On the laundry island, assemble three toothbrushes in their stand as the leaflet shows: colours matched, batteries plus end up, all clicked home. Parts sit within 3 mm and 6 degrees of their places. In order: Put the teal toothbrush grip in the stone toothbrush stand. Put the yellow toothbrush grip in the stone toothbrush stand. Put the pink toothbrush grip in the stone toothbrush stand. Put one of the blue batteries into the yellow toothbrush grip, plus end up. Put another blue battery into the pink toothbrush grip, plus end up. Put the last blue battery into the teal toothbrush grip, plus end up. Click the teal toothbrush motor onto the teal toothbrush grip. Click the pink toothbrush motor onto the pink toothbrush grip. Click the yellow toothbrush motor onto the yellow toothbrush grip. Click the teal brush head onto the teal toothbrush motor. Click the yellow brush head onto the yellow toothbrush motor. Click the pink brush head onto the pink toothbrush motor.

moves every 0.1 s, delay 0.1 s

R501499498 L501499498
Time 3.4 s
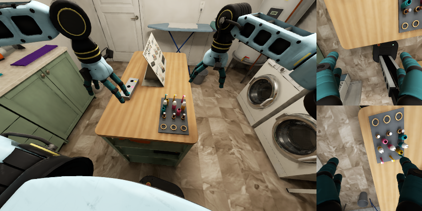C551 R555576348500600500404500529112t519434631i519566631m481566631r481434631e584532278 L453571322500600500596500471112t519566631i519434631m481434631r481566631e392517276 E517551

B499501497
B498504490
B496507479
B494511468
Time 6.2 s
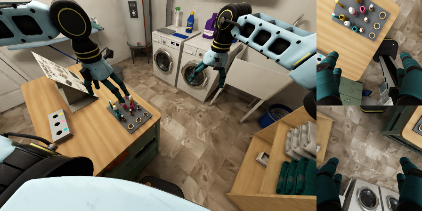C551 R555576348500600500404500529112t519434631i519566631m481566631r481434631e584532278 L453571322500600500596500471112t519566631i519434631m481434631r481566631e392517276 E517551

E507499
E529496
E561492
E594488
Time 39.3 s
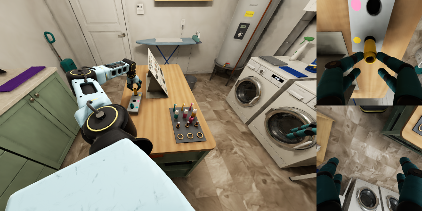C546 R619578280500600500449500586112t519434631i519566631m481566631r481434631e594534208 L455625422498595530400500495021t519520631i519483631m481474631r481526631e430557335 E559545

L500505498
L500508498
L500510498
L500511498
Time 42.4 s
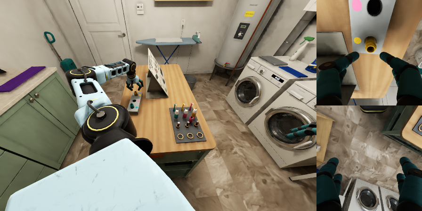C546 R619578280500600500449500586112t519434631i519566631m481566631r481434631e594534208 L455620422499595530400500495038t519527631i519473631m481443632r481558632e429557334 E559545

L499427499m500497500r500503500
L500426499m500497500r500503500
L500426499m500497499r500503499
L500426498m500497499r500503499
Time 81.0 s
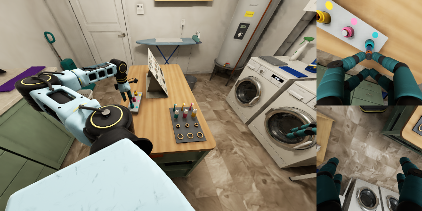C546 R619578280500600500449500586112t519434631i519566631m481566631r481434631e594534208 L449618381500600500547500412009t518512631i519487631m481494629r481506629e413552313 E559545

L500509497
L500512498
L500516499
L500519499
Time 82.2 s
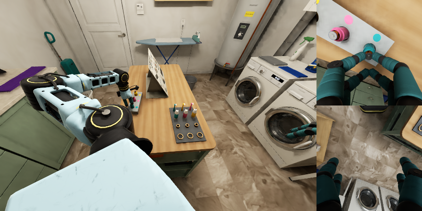C546 R619578280500600500449500586112t519434631i519566631m481566631r481434631e594534209 L449630381500600503547503412009t518511631i519487631m481494629r481506629e413553315 E559545

L500500499
Lt500494498i501510496m500505498r500495498
Lt500498499i500503499m500502499r500498499
L500500499500499500500t500501500i500499500m500499500r500501500
Lt500503500i500497500m500497500r500503500
L500498499500500500500t500505500i500495500m500495500r500505500
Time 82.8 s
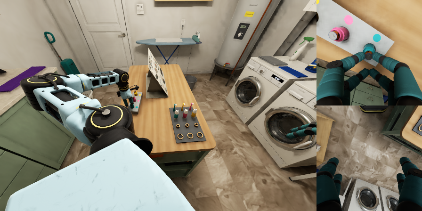C546 R619578280500600500449500586112t519434631i519566631m481566631r481434631e594534209 L449630381500600503547502412012t518513631i519485631m481492629r481508629e413553315 E559545

L501490498500501500500t500518500i500483500m500482502r500518502e500502500
L504481497i500486500m500482502r500518502e499501498
L518472494t501510500i500491500m500485501r500515501
L534469490m500491501
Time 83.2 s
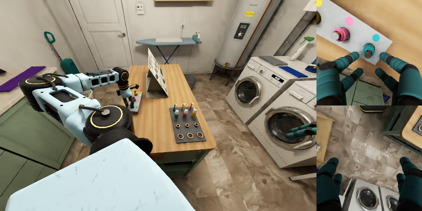C546 R619578280500600500449500586112t519434631i519566631m481566631r481434631e595534208 L451626380500600503547502412042t518529631i519471631m481476631r481524631e413553314 E559545

L550473485r500504500
L561481483499500500500
L566489481m500499500r500502500
L568493480e522505532
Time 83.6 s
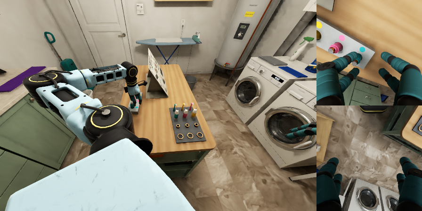C546 R619578280500600500449500586112t519434631i519566631m481566631r481434631e594534209 L469619376500600503547502412043t519529631i519471631m481471631r481528631e416552320 E559545

L569496479
L569496480499500499500
L569497480
L569497480
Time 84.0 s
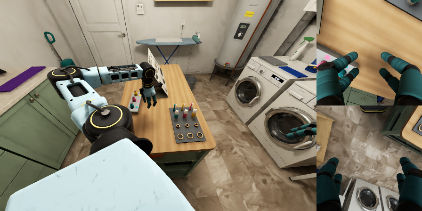C546 R619578280500600500449500586112t519434631i519566631m481566631r481434631e594534208 L492618369500600501547502412043t519529631i519471631m481471631r481529631e426553331 E559545

L569498480
L569499480499501499500
L567506480
L562514481
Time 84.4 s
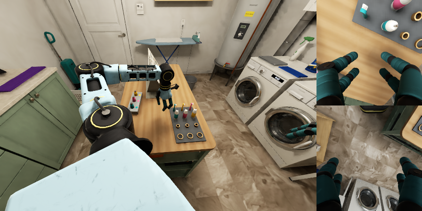C546 R619578280500600500449500586112t519434631i519566631m481566631r481434631e594534208 L515618363499600500546501411043t519529631i519471631m481471631r481529631e441555343 E559545

L544526486
L524535492
L508535496
L501528498
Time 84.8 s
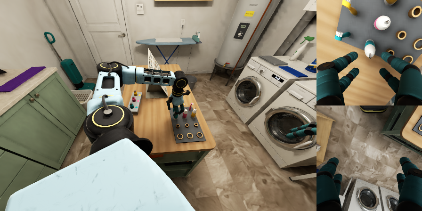C546 R619578280500600500449500586112t519434631i519566631m481566631r481434631e594534208 L526628360499600500546500411043t519529631i519471631m481471631r481529631e452557347 E559545

L499516499
hold
L499502499
hold
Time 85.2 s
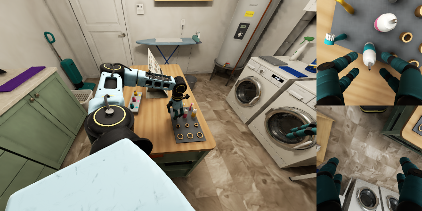C546 R619578280500600500449500586112t519434631i519566631m481566631r481434631e594534208 L526632360500600500546500411043t519529631i519471631m481471631r481529631e453558347 E559545

hold
hold
L500499499500499500500t500488500i500512500m500512500r500489500
hold
L500499498t500488500i500512500m500512500r500489500
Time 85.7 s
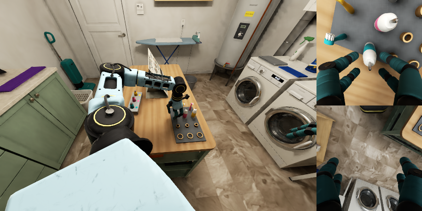C546 R619578280500600500449500586112t519434631i519566631m481566631r481434631e594534208 L526632360500600500547500412027t519521631i519478631m481479631r481522631e453558347 E559545

Lt500495500i500505500m500506500r500490500
L499498498t500501500i500500499m500505500r500496501
L499496499i500500499m500504500r500496500
L499490499500501500500t500493498i500510497m500507497r500495498
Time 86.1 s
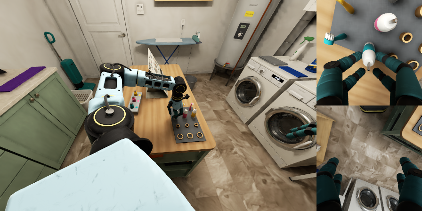C546 R619578280500600500449500586112t519434631i519566631m481566631r481434631e594534208 L526632360500600500547500412024t519520631i519480631m481486631r481515631e452558347 E559545

L497484500t500483494i500523491m500519491r500482491
L486477503t500476489i500534482m500529482r500471483
L471474506t500476488i500536480m500525483r500474483
L455475510t500478490i500535481m500521487r500479487
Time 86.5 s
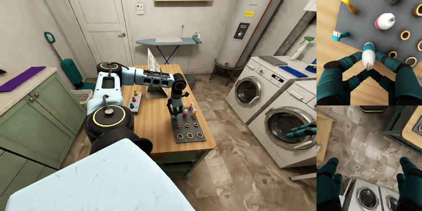C546 R619578280500600500449500586112t519434631i519566631m481566631r481434631e594534208 L522626361500600500546500411018t519516630i519481631m481496627r481506627e448556346 E559545

L445478513i500534482m500520488
L439482515t500479491r500480488e456495475
L437484515t500480491m500519488e457497472
L437486516i500533483e460499469
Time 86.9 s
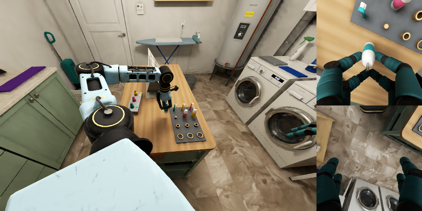C546 R619577280500600500448500586112t519434631i519566631m481566631r481434631e594534208 L504619366501600500546500411018t519516630i519481631m481496627r481506627e433553337 E559545

L437486515r500481488
L436486515m500519489r500481489
L436486515
L436486516
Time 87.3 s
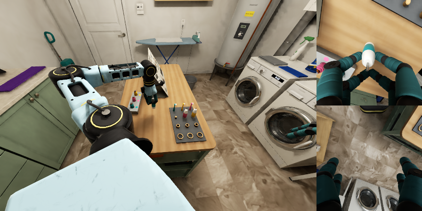C546 R619577280500600500449500586112t519434631i519566631m481566631r481434631e594534208 L483614372501600500546500411019t519516630i519481631m481496627r481506627e421552326 E559545

L437486516e479500472
L437487515
L439489515
L445494513
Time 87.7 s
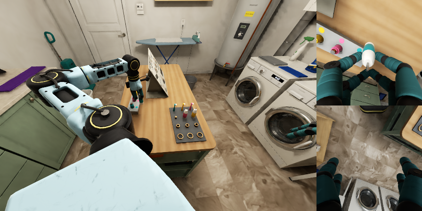C546 R619578280500600500449500586112t519434631i519566631m481566631r481434631e594534208 L463610377501600500546499411019t519516630i519481631m481496627r481506627e415552317 E559545

L453499511t500481492i500532484m500518489r500481489
L466505507
L478508504
L489506501
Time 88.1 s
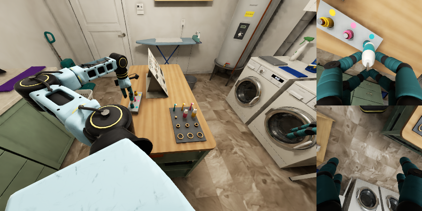C546 R619578280500600500449500586112t519434631i519566631m481566631r481434631e595534208 L450611381501600500546499411019t519516630i519481631m481496627r481506627e413552313 E559545

L496503500
hold
hold
hold
L500503498501500502500
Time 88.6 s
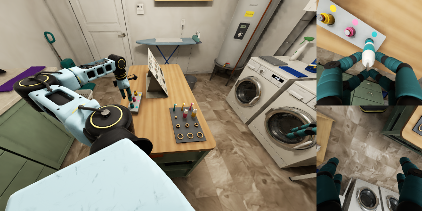C546 R619578280500600500449500586112t519434631i519566631m481566631r481434631e594534208 L449612381500600500546500411019t519516630i519481631m481496627r481506627e413552313 E559545

L501507497502500502500
L501510497502500502500
L501512498
L500512498
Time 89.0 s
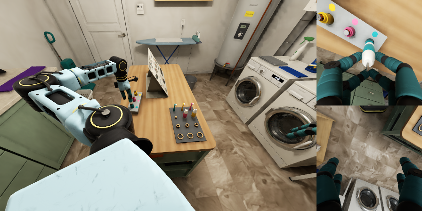C546 R619578280500600500449500586112t519434631i519566631m481566631r481434631e594534208 L449615381498600502546502411019t519516630i519481631m481496627r481506627e413552313 E559545

L499513499e500505501
L499513499
L499513499
L500511498
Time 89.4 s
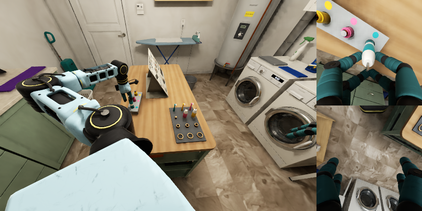C546 R619578280500600500449500586112t519434631i519566631m481566631r481434631e594534209 L449620381498600502546503411018t519516630i519481631m481496627r481506627e413553314 E559545

L499512498
hold
L499509500t500480491
L499503500499500501500
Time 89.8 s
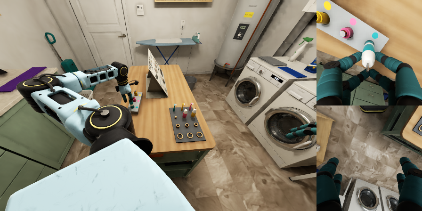C545 R619578281500600500449500586112t519434631i519566631m481566631r481434631e594534210 L449620382499600503546503411018t519515630i519481631m481496627r481506627e412554315 E559545

L499496500i500533483m500519488r500480488
L499491500
L499487499
L499487498
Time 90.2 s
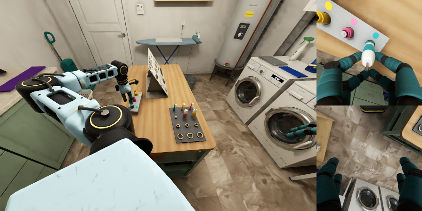C546 R619578280500600500449500586112t519434631i519566631m481566631r481434631e594534208 L449619381498600502546503411018t519515630i519481631m481496627r481506627e413553313 E559545

hold
hold
hold
hold
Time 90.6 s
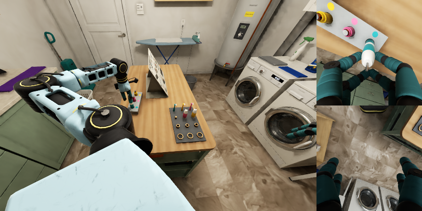C546 R619578280500600500449500586112t519434631i519566631m481566631r481434631e594534209 L449616381498600502546503411018t519515630i519481631m481496627r481506627e412552313 E559545

L500500499
hold
hold
L500502498t500489496i500518494m500510495r500490495
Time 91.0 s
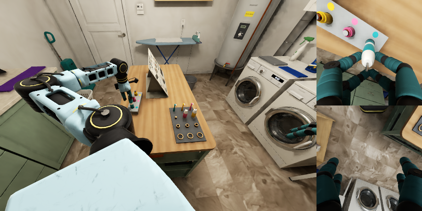C546 R619578280500600500449500586112t519434631i519566631m481566631r481434631e595534208 L449617381498600502546503411018t519515630i519481631m481496627r481506627e413552313 E559545

L500506498501500501500t500499500i500499500m500499500r500499500
L500509498i500501500m500501500r500499500
L500508498t500499500
L500505499501500500500
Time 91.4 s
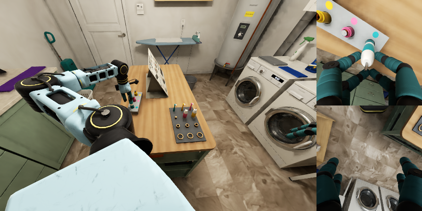C546 R619578280500600500449500586112t519434631i519566631m481566631r481434631e594534208 L449619381497600503546504411022t519516631i519478632m481494628r481507628e413552313 E559545

hold
Li500504499m500502499
Lt500498499
Li500505499
hold
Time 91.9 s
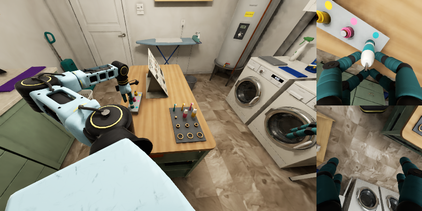C546 R619578280500600500449500586112t519434631i519566631m481566631r481434631e594534209 L449620381497600503546504411022t519516630i519479632m481494628r481507628e413552313 E559545

Lt500511500i500492499m500484501r500515501
L500500498500499500500t500516500i500489499m500480502r500518502
Lt500516500i500488499m500481502r500518502
L500498498500500500500t500505501i500497500
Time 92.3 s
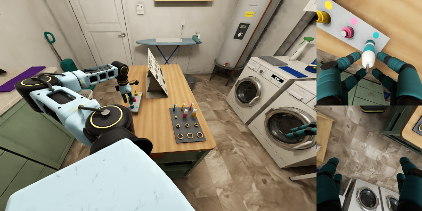C546 R619578280500600500449500586112t519434631i519566631m481566631r481434631e594534208 L449620381497600503547504412040t519528630i519472631m481480630r481520630e413552313 E559545

L500493498t500499501m500494501r500506501
L500485498r500504501
L502473498e500501500
L508459497m500498500
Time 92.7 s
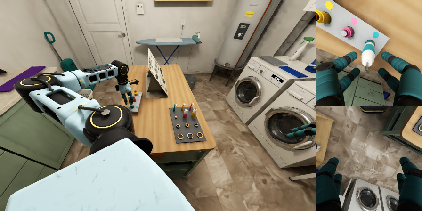C546 R619578280500600500449500586112t519434631i519566631m481566631r481434631e594534208 L449617381497600503546504411043t519530631i519470631m481472631r481528631e412552313 E559545

L521456494
L539464491m500499500
L555479487499500500500
L564495486
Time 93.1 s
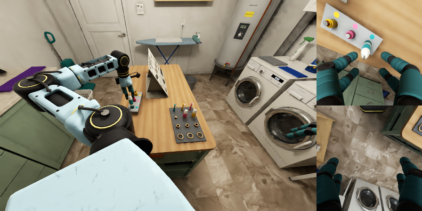C546 R619578280500600500449500586112t519434631i519566631m481566631r481434631e595534209 L457605379497600504546505412043t519529631i519471631m481471631r481529631e414551316 E559545

L567505484499500499500
L567511484
L567513484499500498500e527506534
L567513484
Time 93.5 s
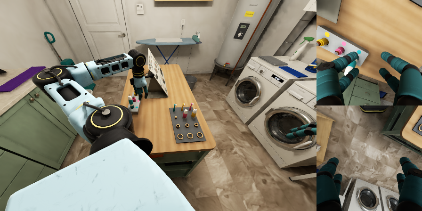C546 R619578280500600500449500586112t519434631i519566631m481566631r481434631e594534208 L479606374497600503546504412043t519529631i519471631m481471631r481529631e422551327 E559545

L567513484
L567514484
L567514484499500499500
L567514484
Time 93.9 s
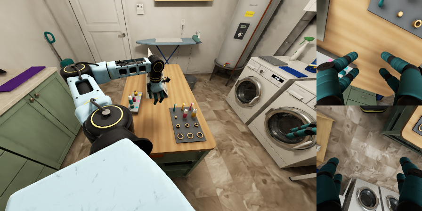C546 R619578280500600500449500586112t519434631i519566631m481566631r481434631e594534208 L501611370498600502547503412043t519529631i519471631m481471631r481529631e435553339 E559545

L568514484499500498500
L567514484
L566516484
L565519485
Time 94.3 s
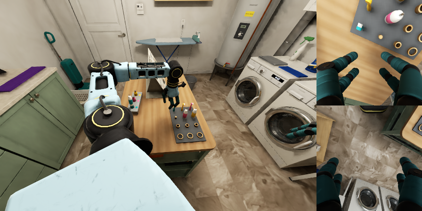C546 R619578280500600500449500586112t519434631i519566631m481566631r481434631e594534208 L524616365498600500547501412043t519529631i519471631m481471631r481529631e452556347 E559545

L554525487
L535533491500500498500
L517535495
L505531498
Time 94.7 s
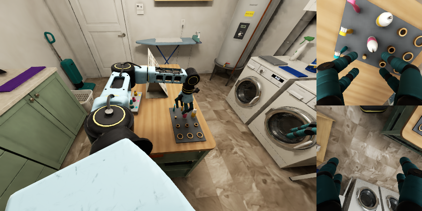C546 R619578280500600500449500586112t519434631i519566631m481566631r481434631e594534208 L540625361499600500547500412043t519529631i519471631m481471631r481529631e465560350 E559545

L500521499
L499511499
hold
hold
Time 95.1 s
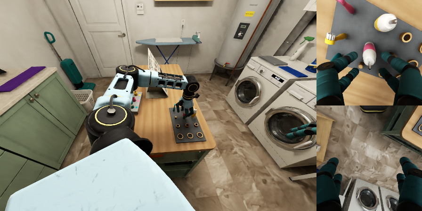C546 R619578280500600500449500586112t519434631i519566631m481566631r481434631e594534208 L541632361500600500547500412043t519529631i519471631m481471631r481529631e467561350 E559545

hold
hold
Lt500494500i500506500m500506500r500494500
L500499499500499500500t500488500i500512500m500512500r500487500
Lt500487500i500512500m500512500r500487500
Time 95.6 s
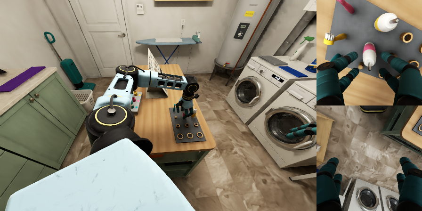C546 R619578280500600500449500586112t519434631i519566631m481566631r481434631e594534208 L541632361500600500547500412037t519526631i519473631m481474631r481526631e466561350 E559545

L500499498500500500500t500488500i500512500m500512500r500488500
L499498498t500496499i500505499m500505499r500494498
L499495499t500489494i500518492m500515493r500484492
L499489499t500481490i500530484m500524486r500475485e502494501
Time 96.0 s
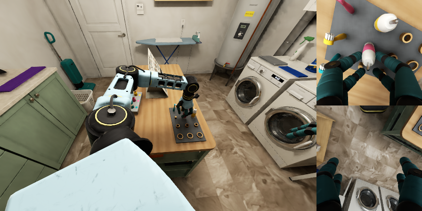C546 R619578280500600500449500586112t519434631i519566631m481566631r481434631e594534208 L541632361500600500547500412021t519518632i519480632m481486630r481513631e466561350 E559545

L497481500i500530484m500522487
L483476505501502500500t500479490i500532482m500518489r500482489
L466473512500503500500i500533481m500519489r500482489
L450475519500504500500m500519488r500481488
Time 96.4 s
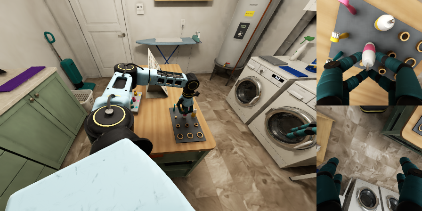C546 R619578280500600500449500586112t519434631i519566631m481566631r481434631e594534208 L538626362500600500546500411019t519516630i519482631m481494626r481504626e461558349 E559545

L440478523500505501500i500534481
L435481525500505501500
L434484526500505501500
L434485526500505501500
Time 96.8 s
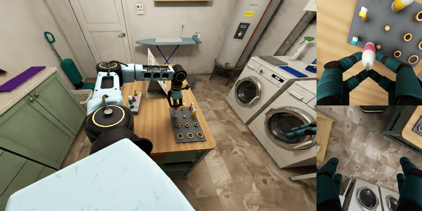C546 R619577280500600500449500586112t519434631i519566631m481566631r481434631e594534208 L520619370501600500541500409018t519516630i519482631m481494626r481504626e445555344 E559545

L434485526500506501500
L433485526500506501500
L433484526500505501500
L433484526500505501500e473496479
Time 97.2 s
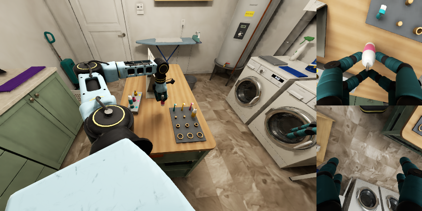C546 R619578280500600500449500586112t519434631i519566631m481566631r481434631e594534208 L498614379500600500535500406018t519516630i519482631m481494626r481504626e432552336 E559545

L434484526500505501500e477500481
L434485525500505500500
L435486525500505500500
L434488525500505501500
